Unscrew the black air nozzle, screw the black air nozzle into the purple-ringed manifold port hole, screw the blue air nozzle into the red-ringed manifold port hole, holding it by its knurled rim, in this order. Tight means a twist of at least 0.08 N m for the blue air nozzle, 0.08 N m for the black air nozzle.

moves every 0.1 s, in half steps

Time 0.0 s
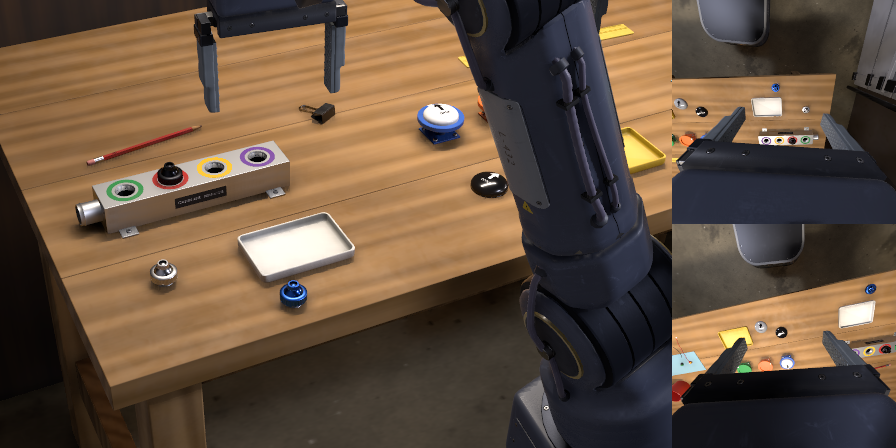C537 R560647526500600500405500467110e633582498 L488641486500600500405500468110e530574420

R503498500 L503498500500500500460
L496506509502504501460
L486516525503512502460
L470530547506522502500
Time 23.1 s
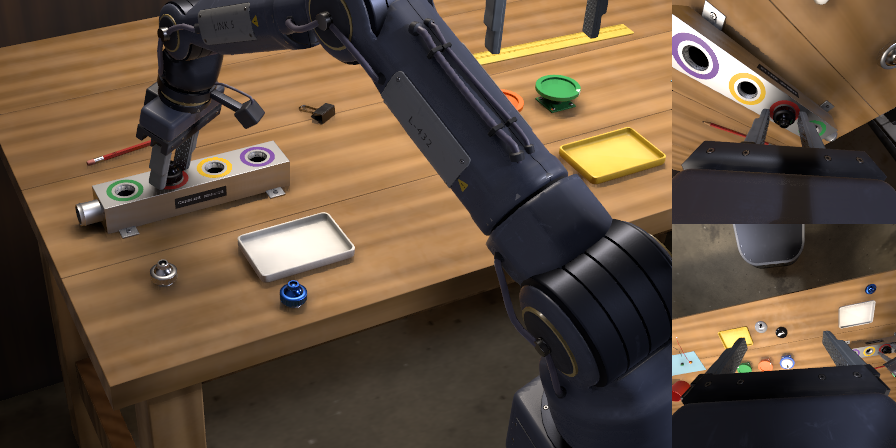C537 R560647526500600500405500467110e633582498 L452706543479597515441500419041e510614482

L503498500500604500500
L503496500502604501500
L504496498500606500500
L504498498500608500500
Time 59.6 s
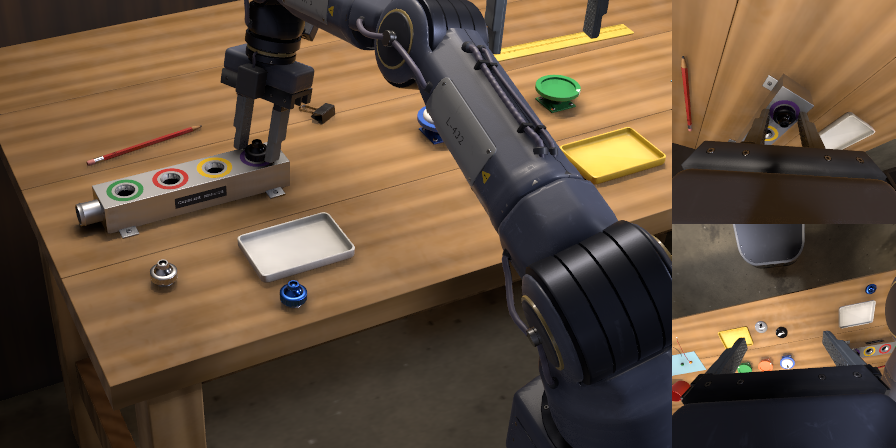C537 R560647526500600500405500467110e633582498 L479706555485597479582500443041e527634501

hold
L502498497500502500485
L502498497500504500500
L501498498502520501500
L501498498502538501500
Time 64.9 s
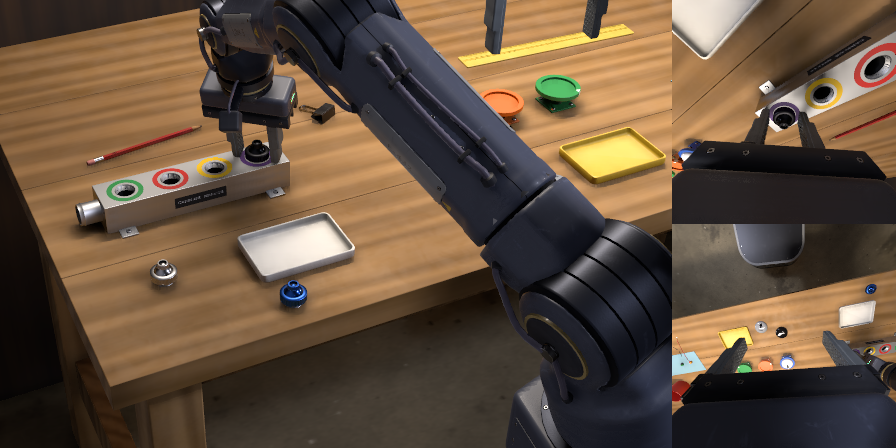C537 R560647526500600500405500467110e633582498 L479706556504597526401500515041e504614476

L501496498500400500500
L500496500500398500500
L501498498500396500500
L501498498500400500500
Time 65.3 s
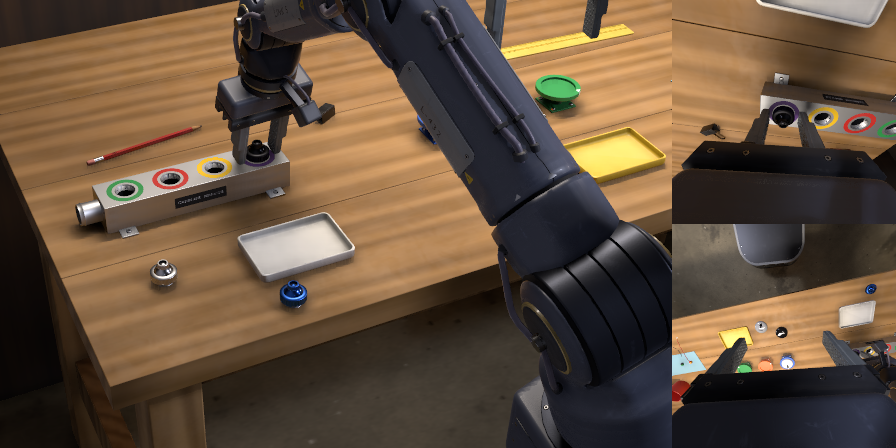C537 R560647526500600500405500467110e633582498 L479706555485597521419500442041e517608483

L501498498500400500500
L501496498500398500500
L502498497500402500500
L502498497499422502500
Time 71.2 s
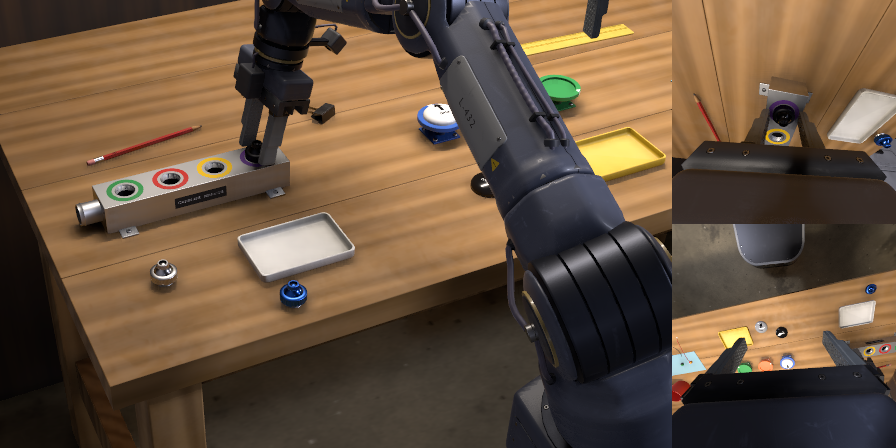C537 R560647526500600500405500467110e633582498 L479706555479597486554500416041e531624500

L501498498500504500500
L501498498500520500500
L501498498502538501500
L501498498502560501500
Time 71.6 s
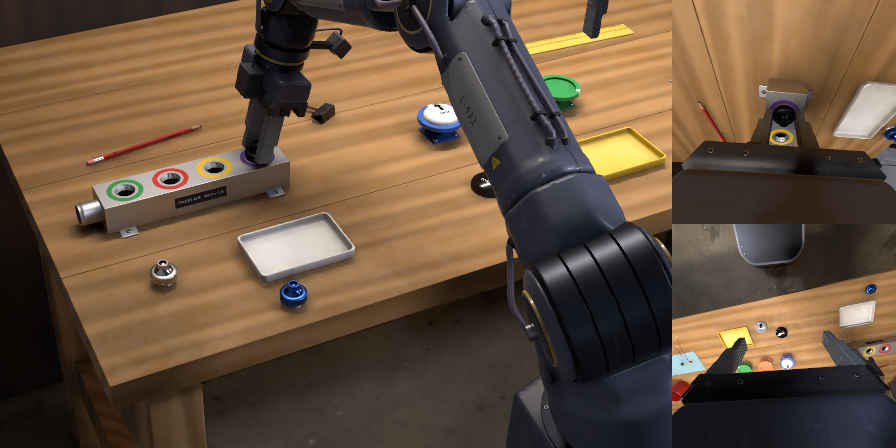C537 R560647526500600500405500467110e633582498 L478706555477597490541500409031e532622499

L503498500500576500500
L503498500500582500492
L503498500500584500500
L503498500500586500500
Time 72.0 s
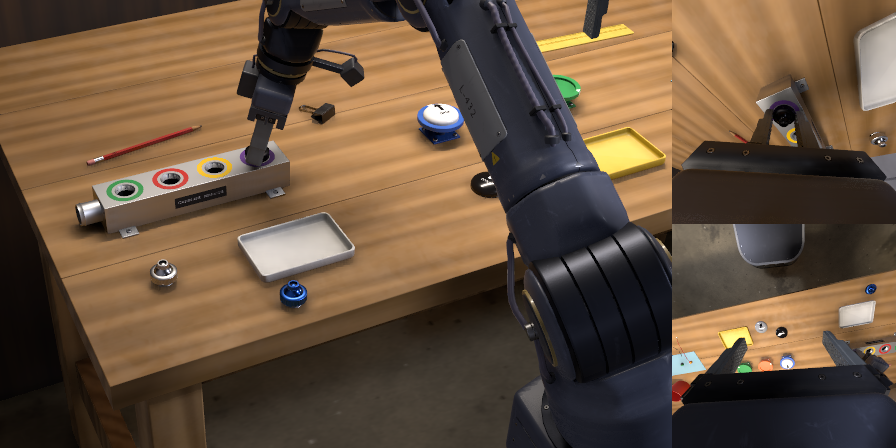C537 R560647526500600500406500467110e633582498 L478706555475597505481501402031e529612493

L503498500500584500500
L503498500498584499500
L503498500498584499500
L503498500500584500500
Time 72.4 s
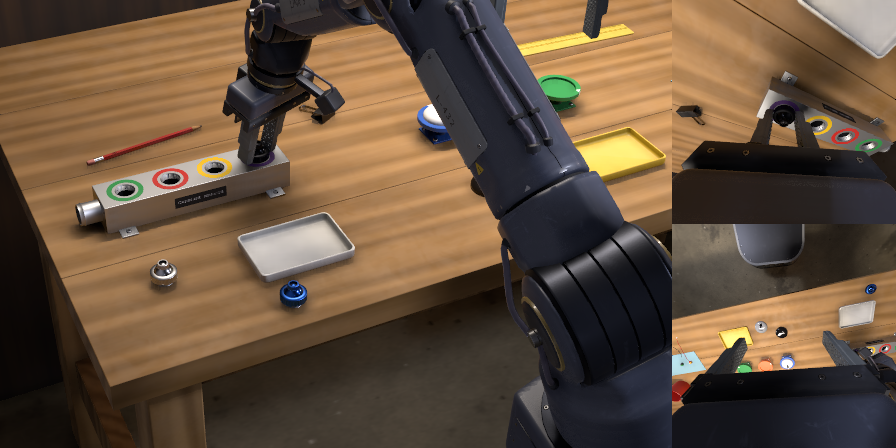C537 R560647526500600500405500467110e633582498 L479706556482597517432500426031e520608485

L503498500500584500500
L503498500500586500500
L504498498502582501500
L504498498502570501500
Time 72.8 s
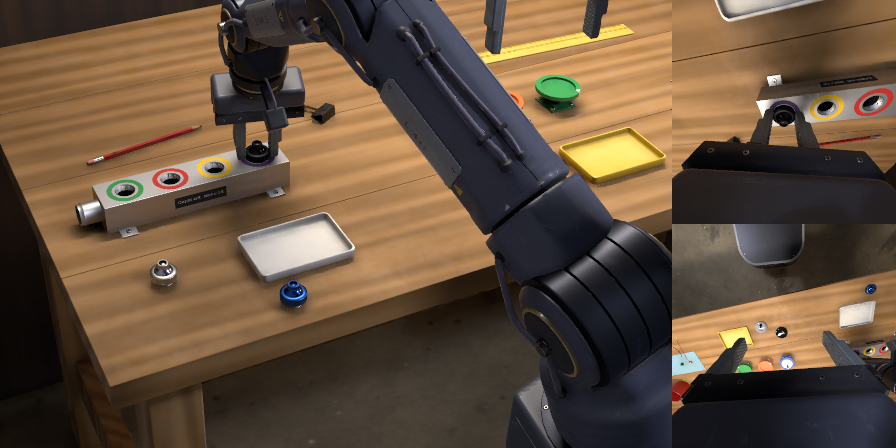C537 R560647526500600500405500467110e633582498 L479706556498597526401501488031e508611478

L503498500499552502500
L503498500499538502500
L501498498500530500500
L502498497500516500500
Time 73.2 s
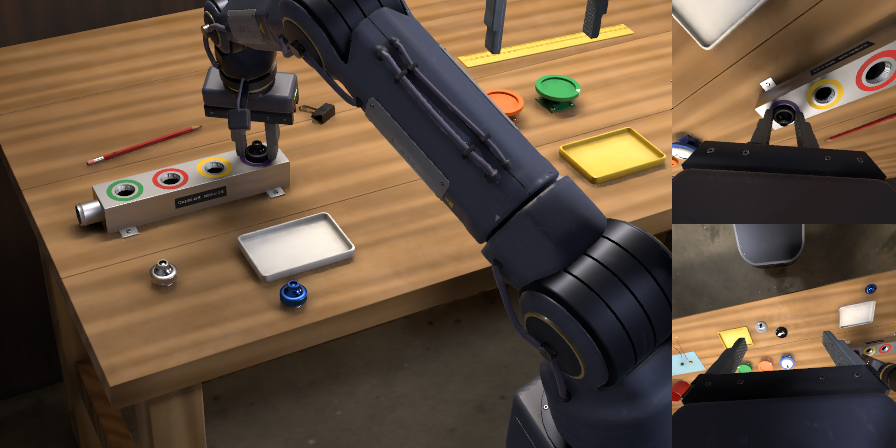C537 R560647526500600500405500467110e633582498 L479706556505597525402501518031e504614476

hold
hold
L502498497500510500500
L502498497500520500500
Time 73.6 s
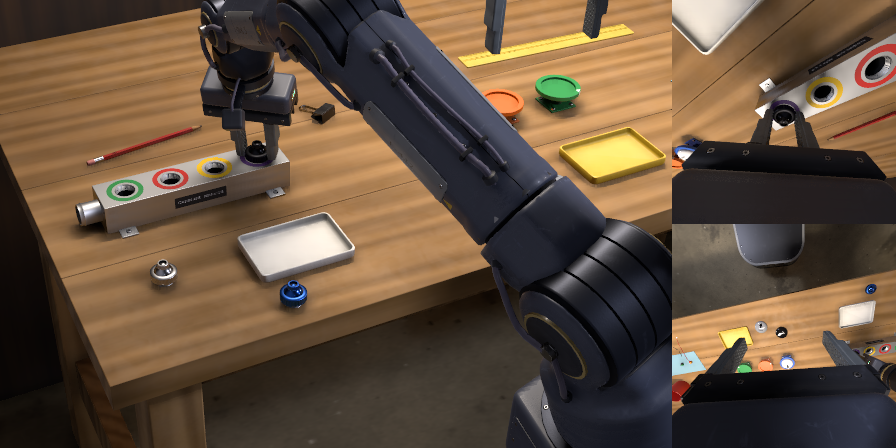C537 R560647526500600500405500467110e633582498 L479706556507597525403501523031e504615476

L501498498500528500500
L503498500500536503500
L503498500500532503500
L501498498500524500500
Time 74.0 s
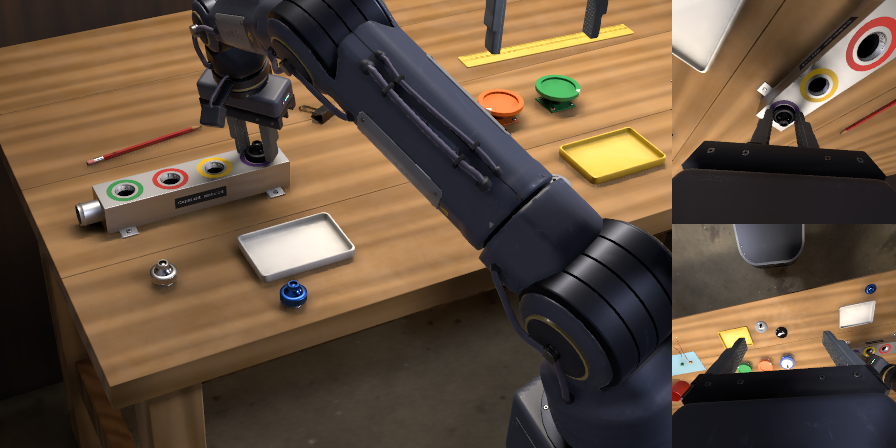C537 R560647526500600500405500467110e633582498 L479706556511597523410500544031e502618476

L501498498500514500500
hold
hold
L501498498500500500527
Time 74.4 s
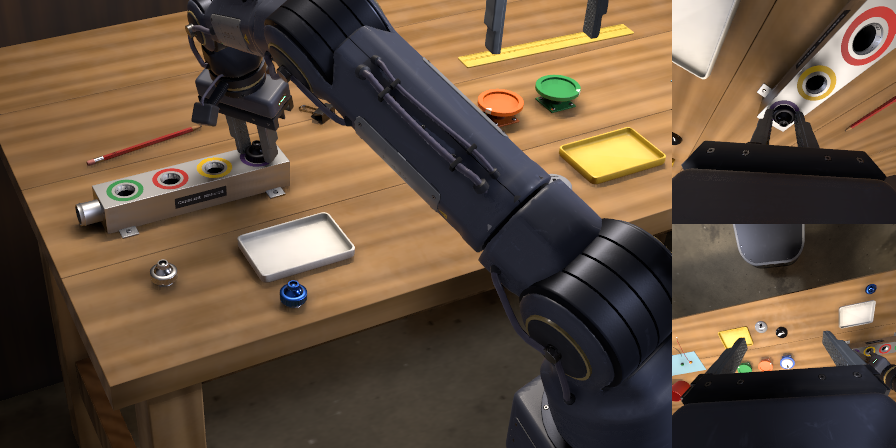C537 R560647526500600500405500467110e633582498 L479706556513597522413501549031e501619476

hold
hold
hold
hold
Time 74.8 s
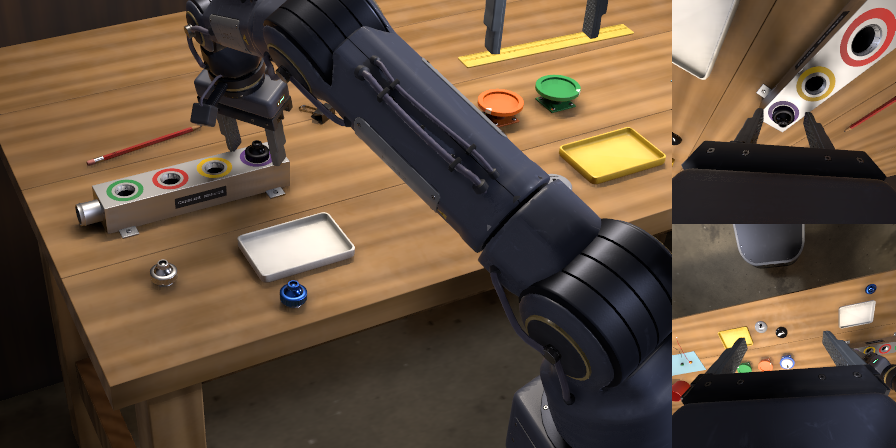C537 R560647526500600500405500467110e633582498 L479706556513597522413501549058e501619476

hold
L504494498
L505476494
L508456483502496501500
L514442455502474501500
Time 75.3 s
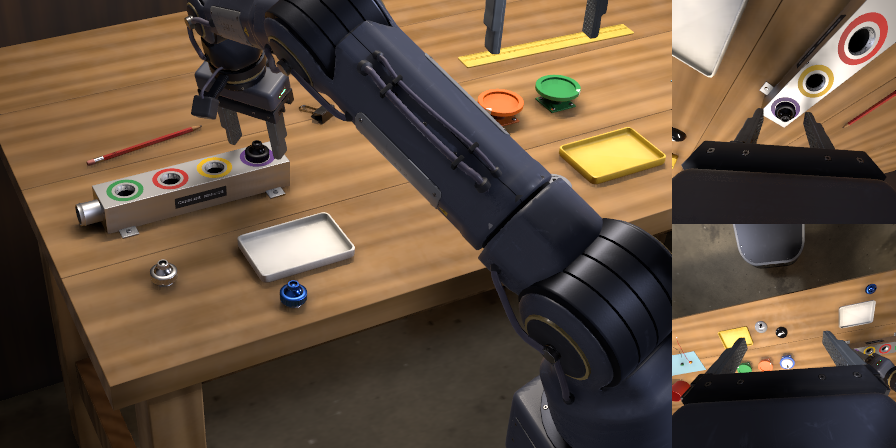C537 R560647526500600500405500467110e633582498 L480701554512597523412500548058e502615474

L518440423500448500500
L523450400500428500500
L525470391498418499500
L527486388498414499500
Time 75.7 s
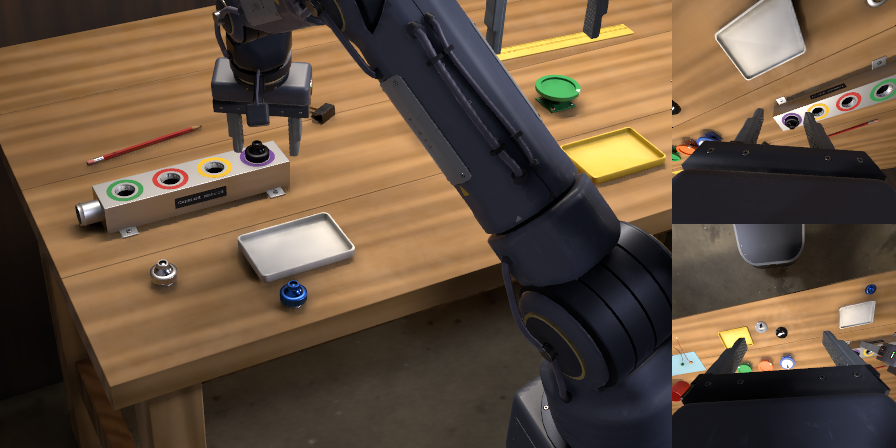C537 R560647526500600500405500467110e633582498 L484691535500596526400500500058e510593458

L525498386498414499500
L525508384500414500500
L525520386500416500500
L527536390498414499500
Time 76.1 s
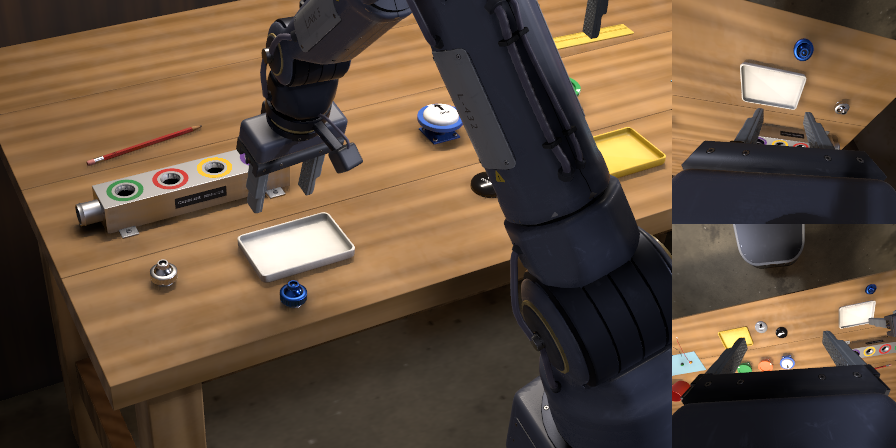C537 R560647526500600500406500467110e633582498 L489693510484596522420500440058e523581448

L523548402498418499500
L515548434498436499500
L507538468500458500500
L504520488499480502500
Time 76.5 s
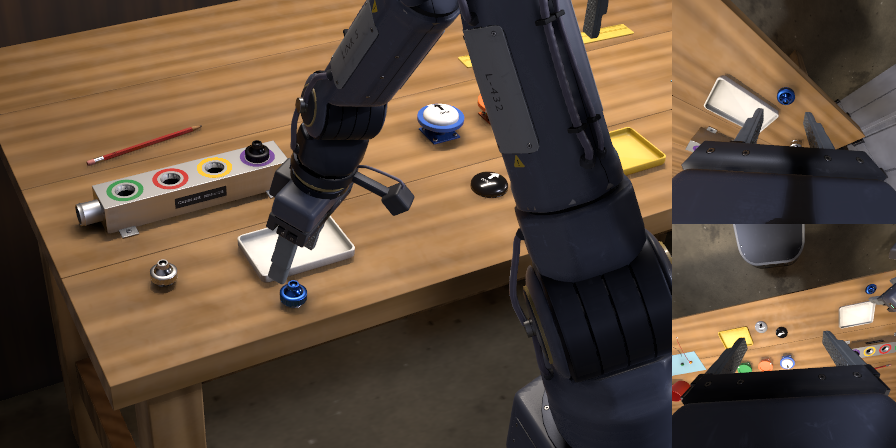C537 R560647526500600500405500467110e633582498 L492703496477597512456501410058e530580455

hold
hold
hold
hold
hold
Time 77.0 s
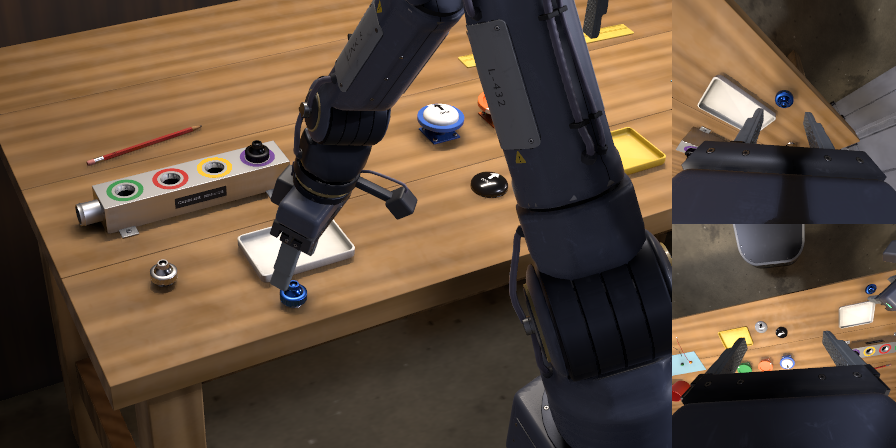C537 R560647526500600500405500467110e633582498 L492704496476596511458500409058e531580457

hold
L502500501
hold
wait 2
L503504500500500500488
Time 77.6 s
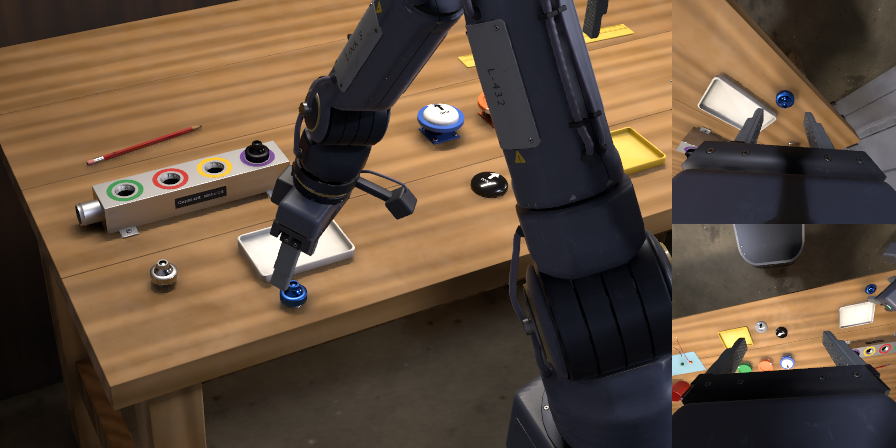C537 R560647526500600500405500467110e633582498 L492704496476597511458500409058e531580457

L503514500
L503524500
L502530497
L501534498
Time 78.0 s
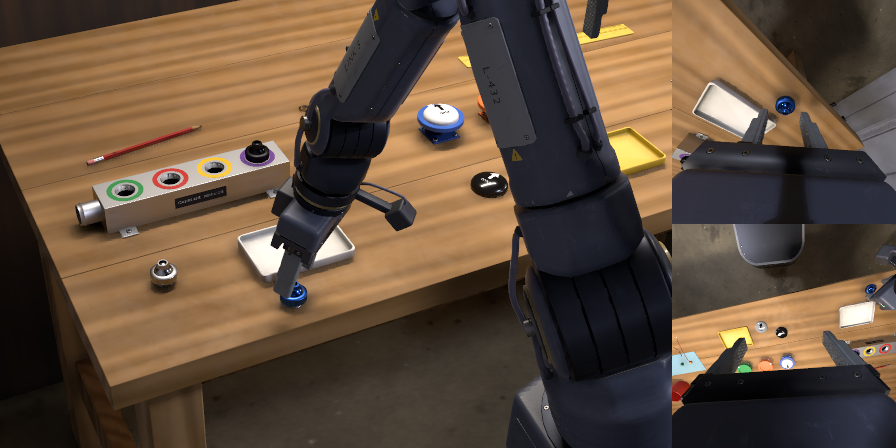C537 R560647526500600500405500467110e633582498 L492709496476597511458500409046e530583462

L501534498
L503526500
L503514500
hold
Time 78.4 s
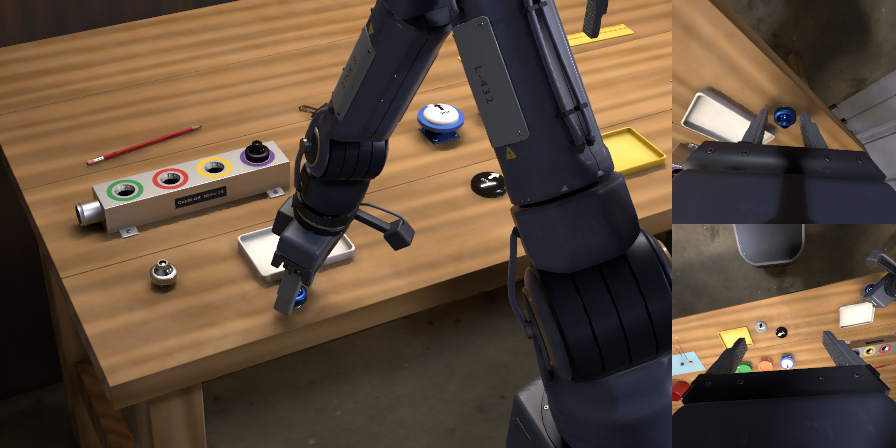C537 R560647526500600500405500467110e633582498 L492715496476597511458500409046e528587467

hold
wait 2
L501498498500500500480
hold
hold
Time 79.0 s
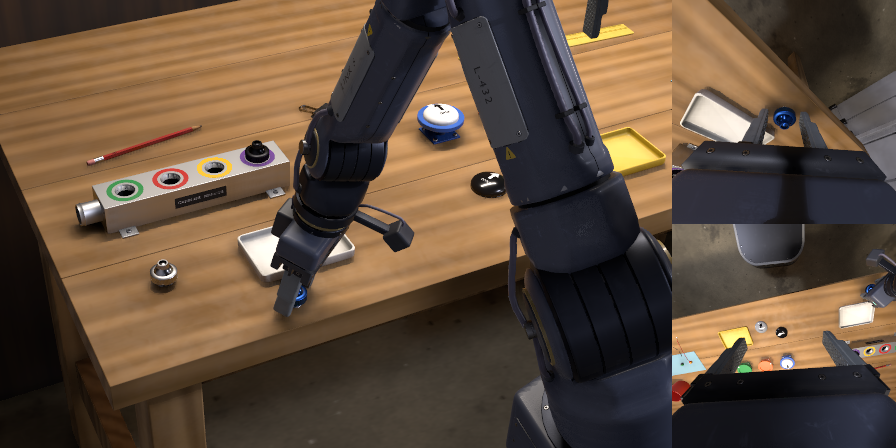C537 R560647526500600500405500467110e633582498 L492715496476597511458500409037e528587467

L503498500
hold
hold
L501496498500500500492
L500486500
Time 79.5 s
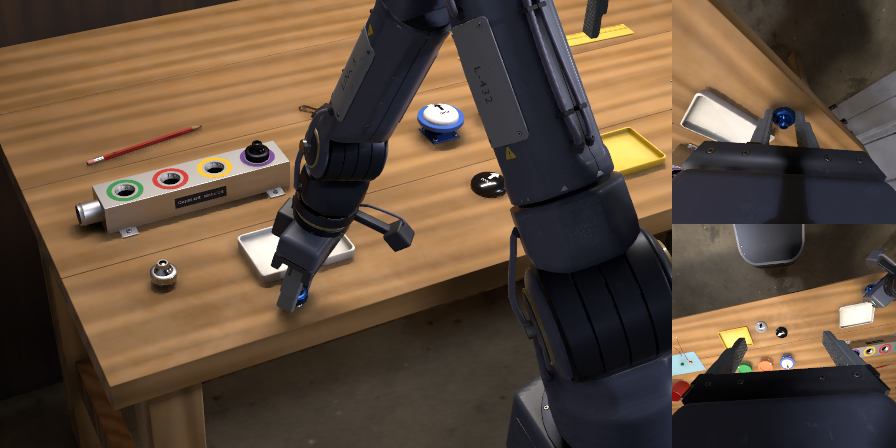C537 R560647526500600500405500467110e633582498 L492715496476597511458500409031e528587467

L496472505500498500500
L482452521500484500500
L466440539500466500500
L453446555500454500500
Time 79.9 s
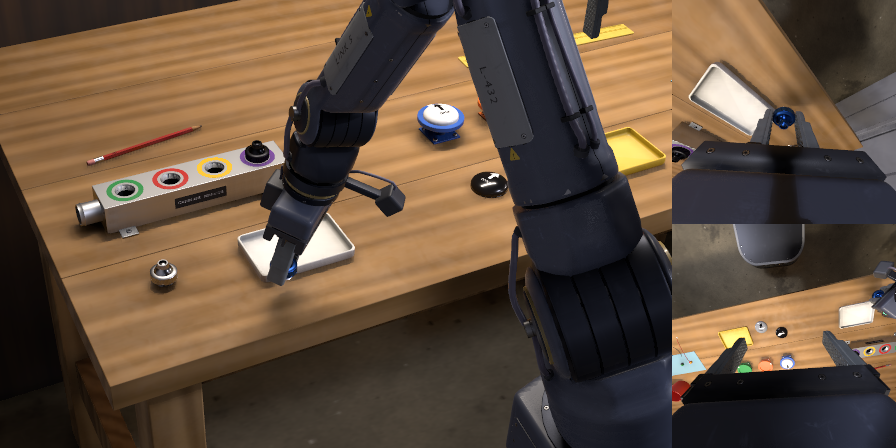C537 R560647526500600500405500467110e633582498 L488706501476597508470500405031e530584463

L445460563500450500500
L441474565500450500500e493536550
L439482567502448501500e488546559
L440488570502448501500e486558565
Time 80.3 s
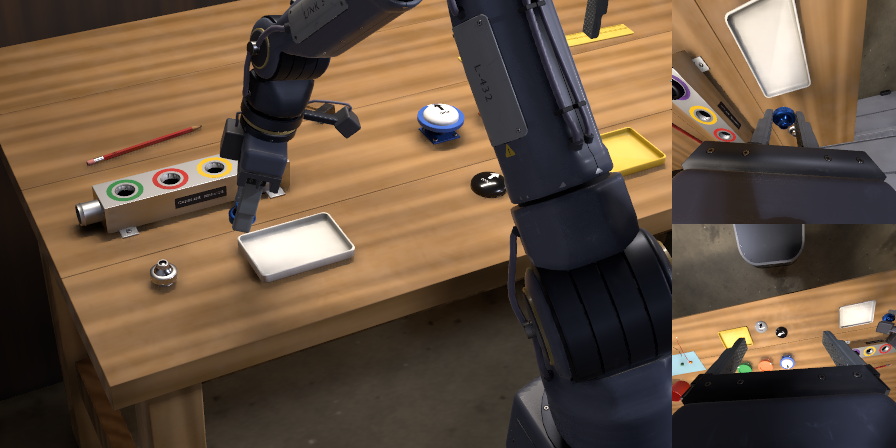C537 R560647526500600500405500467110e633582498 L475700515475597498509500400031e529591473

L440492570500448503500e481570568
L437496570500448503500e475582566
L439500567502450501500
L450504560502458501500
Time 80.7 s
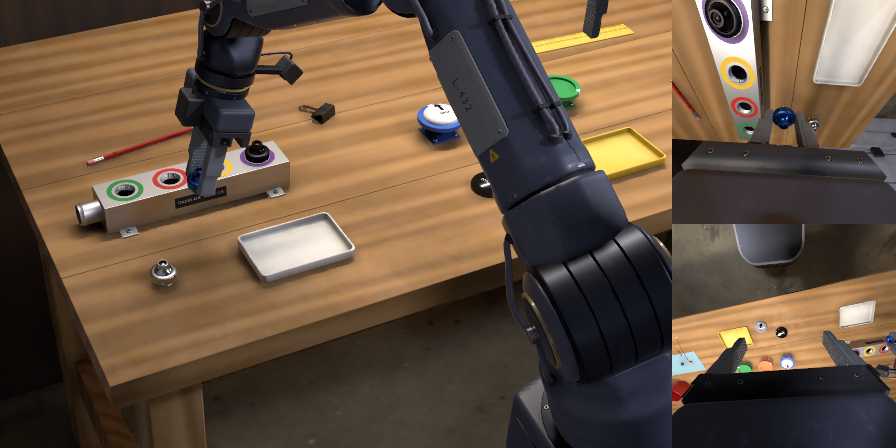C537 R560647526500600500405500467110e633582498 L461699530477597488547499412031e524608487

L457504553502464501500
L462504547502468501500
L471508536502474501500
L483510522502482501500
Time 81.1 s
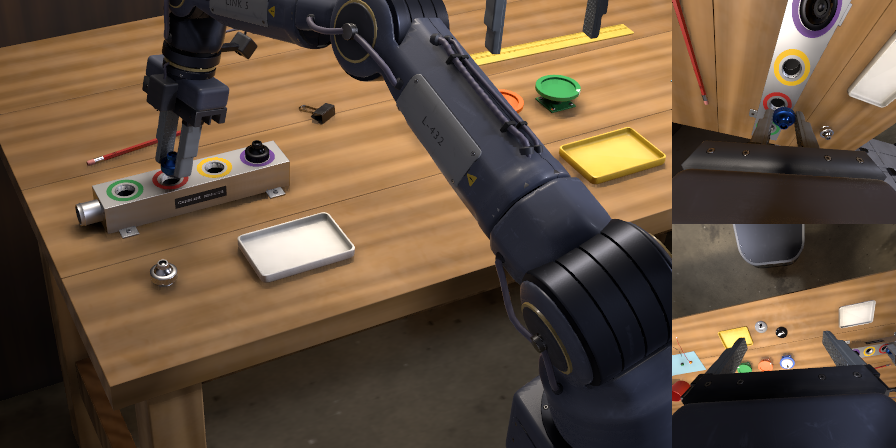C537 R560647526500600500405500467110e633582498 L453702541481597482567499426031e515629493

L493504510
hold
hold
L503496500500500500500
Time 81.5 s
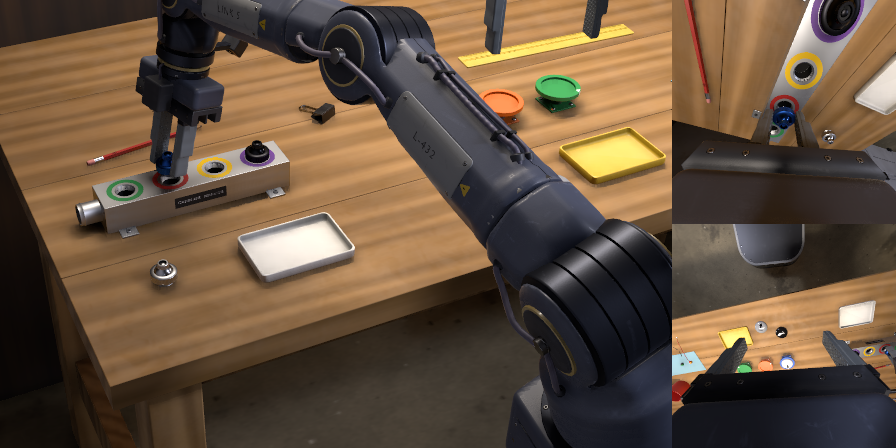C537 R560647526500600500405500467110e633582498 L451702542482597482570500428031e513634494

hold
hold
hold
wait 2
L504496495
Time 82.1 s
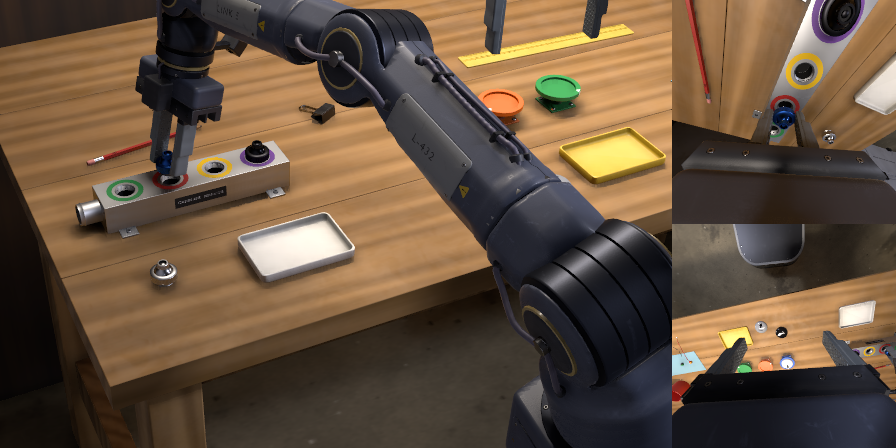C537 R560647526500600500405500467110e633582498 L451702542482597482570500428031e513634494

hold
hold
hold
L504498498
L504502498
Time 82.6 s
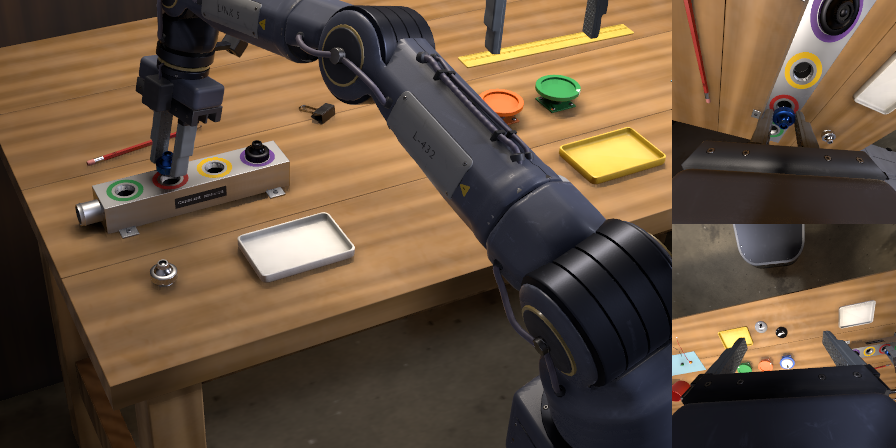C537 R560647526500600500405500467110e633582498 L452702542482597482570500428031e513634493

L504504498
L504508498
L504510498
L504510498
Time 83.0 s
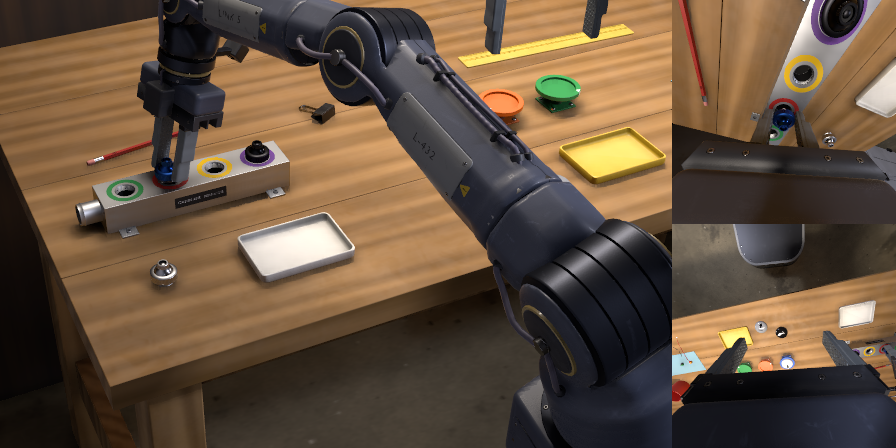C537 R560647526500600500405500467110e633582498 L452704542482597482570500428031e513634494

L502506497
L502502497
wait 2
L504500498
L504500501
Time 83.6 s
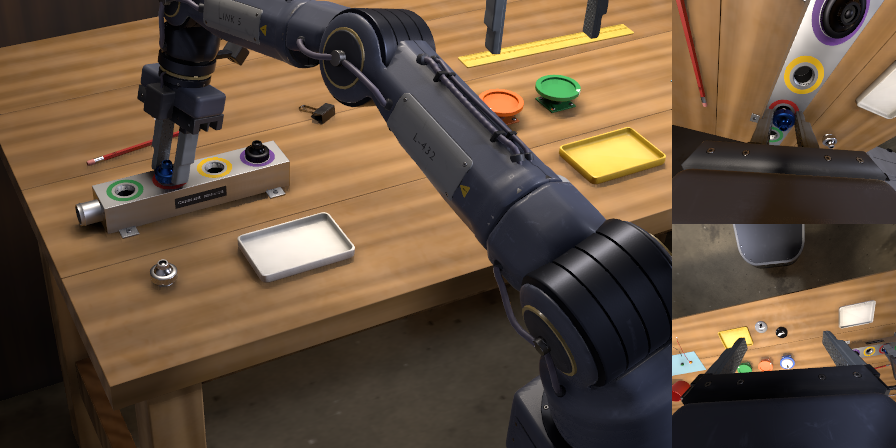C537 R560647526500600500405500467110e633582498 L452705542481597482570500428031e514634494

L506500502
L506500502
L506500502
hold
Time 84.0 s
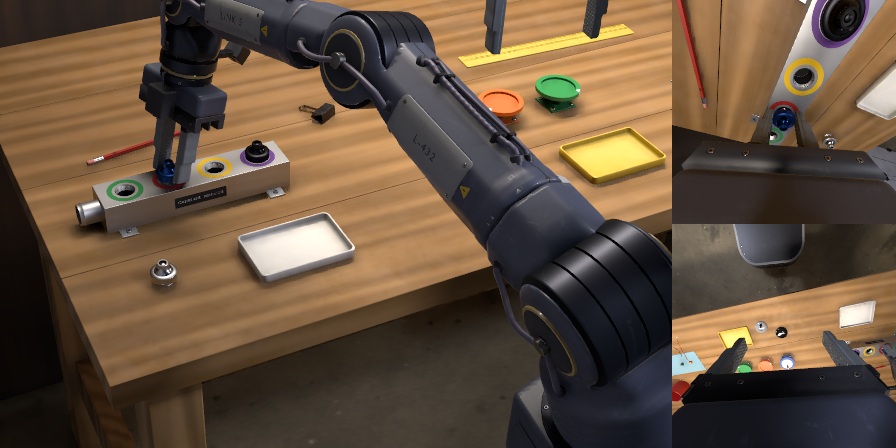C537 R560647526500600500405500467110e633582498 L452705542481597482570500428031e514635494

hold
hold
hold
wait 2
L504498498500516500500
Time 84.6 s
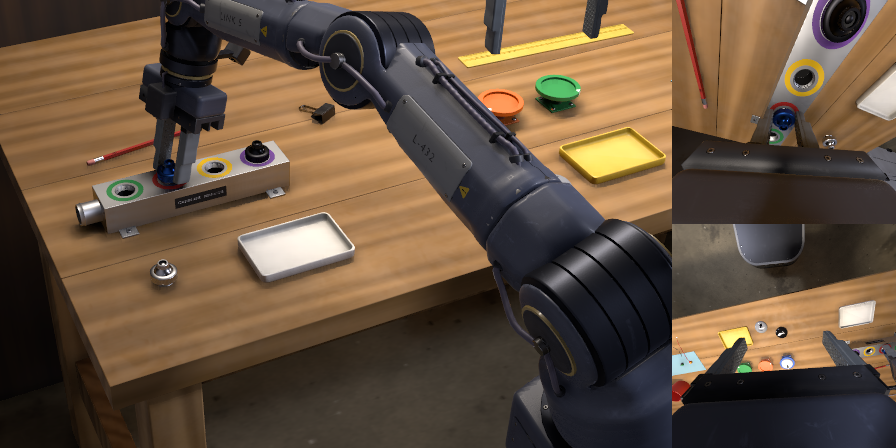C537 R560647526500600500405500467110e633582498 L452706542481597482568500427031e514635494

L504498498500538500500
L503498500500560500500
L503498500500578500500
L503498500500586500500
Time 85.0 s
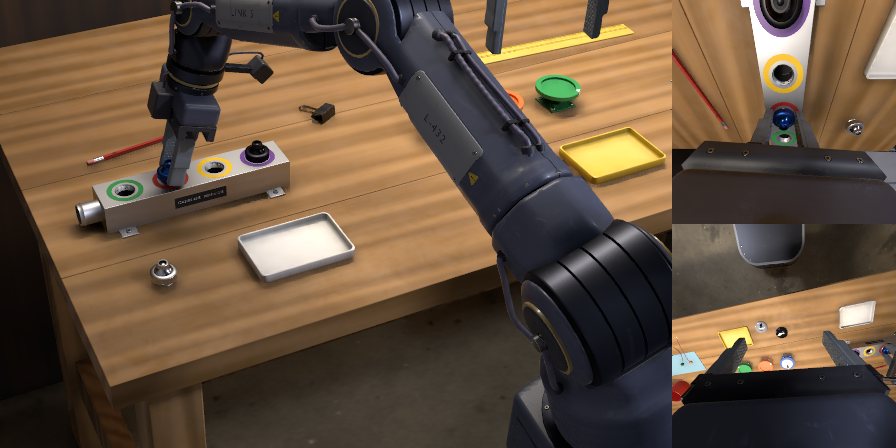C537 R560647526500600500406500467110e633582498 L452706542475596493526500404031e517624492

L504498501500586500500
L504498501501584498500
L504498501501584498500
L504498501500586500500
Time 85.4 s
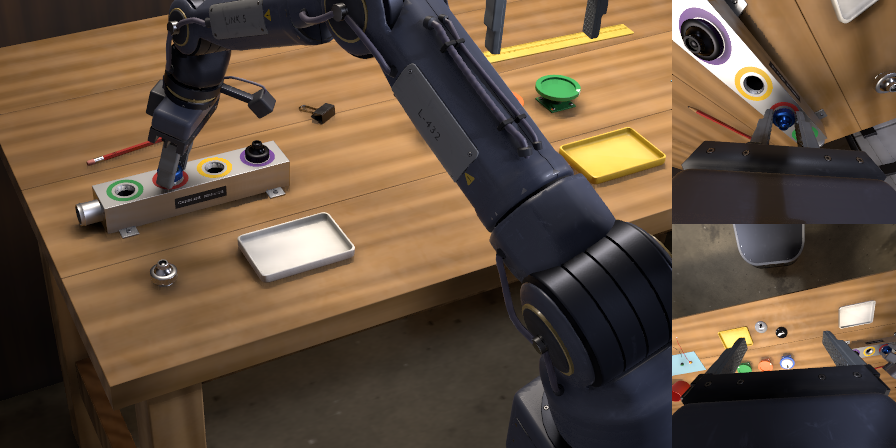C537 R560647526500600500405500467110e633582498 L452706542476597510463500407031e514614485

L504498501500586500500
L506498502501584498500
L506498502500584500500
L506498502500588500500
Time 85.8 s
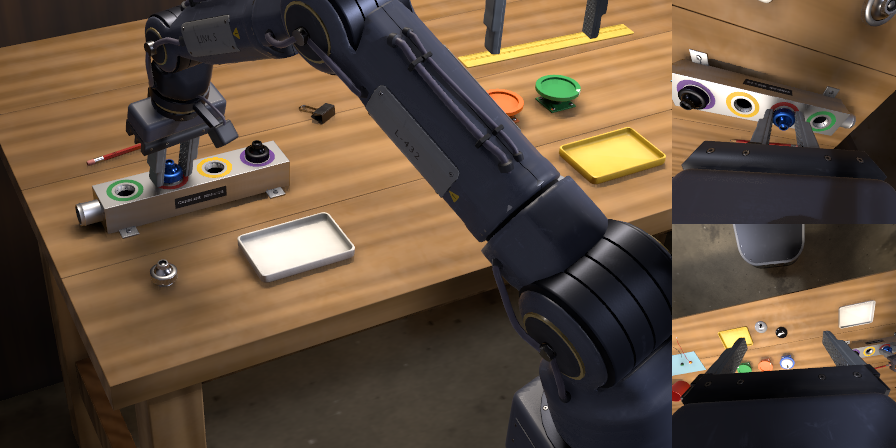C537 R560647526500600500405500467110e633582498 L452706542484596521419500441031e505612475

L508498503500586497500
L508498503498586499500
L508498503500586500500
L508498503501586498500
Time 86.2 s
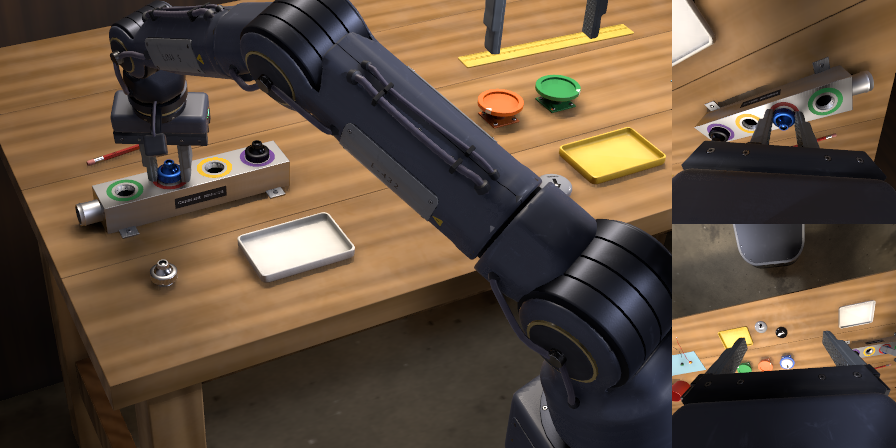C537 R560647526500600500405500467110e634582498 L452706542502597525400500510031e497618470

L509498504501588498500
L510498503501588498500
L510498503501582498500
L510498503501566498500
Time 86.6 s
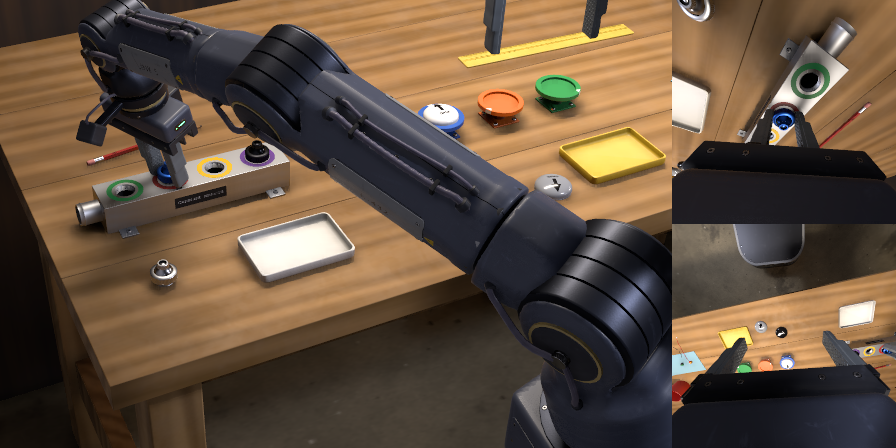C537 R560647526500600500405500467110e634582498 L452706542516597519425500566031e493630472

L510498503502550497500
L512498501502528497500
hold
hold
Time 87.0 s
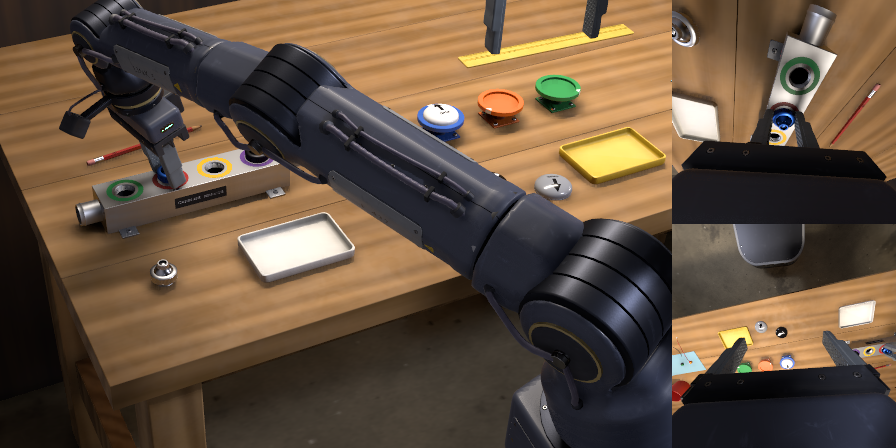C537 R560647526500600500405500467110e634582498 L452706542519597516438500578031e493637475

L504496498500500500500
hold
hold
hold
L504498498500500500500
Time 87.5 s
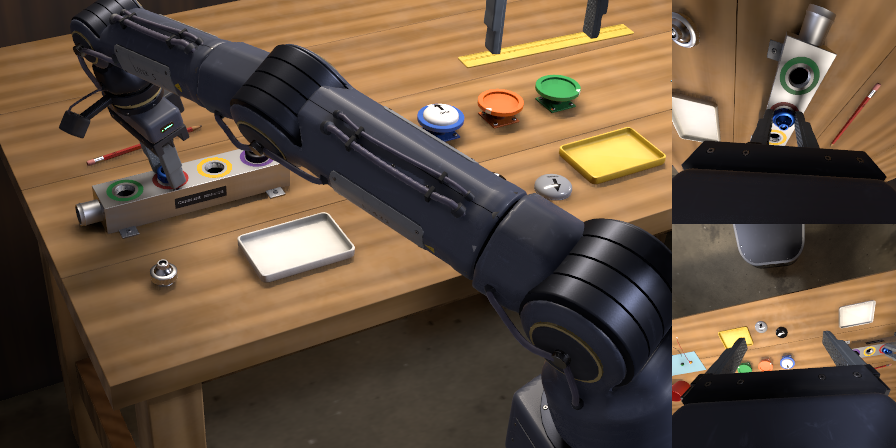C537 R560647526500600500405500467110e634582498 L452706542519597516438500578031e493637475

hold
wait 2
L504498498500498500510
L507498500
L509498502501492498500
